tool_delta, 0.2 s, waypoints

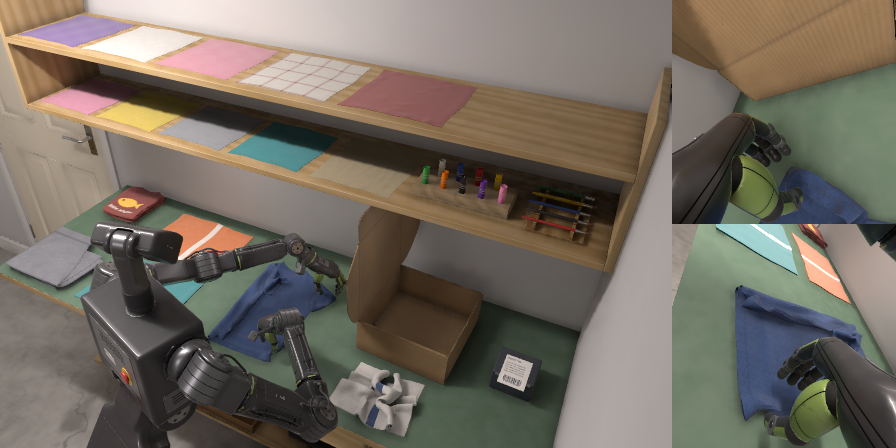R -204 1338 1235, -3 100 4, -54 -5 84, 42, tips 14 19 124, 21 75 126, 4 75 125, -13 75 122, -28 77 109. L -20 1330 1472, 4 100 -1, -100 4 -4, 40, tips 15 -19 124, 21 -74 125, 4 -74 125, -13 -75 122, -27 -77 109. Base. Camera 1384, 0 58 82, 100 0 0

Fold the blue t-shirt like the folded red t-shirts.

R500500505500500500501t500500500i500500500m500499500r500500500l500499500 L500499505t500499500i500501500m500501500r500501500l500500500 B500500500
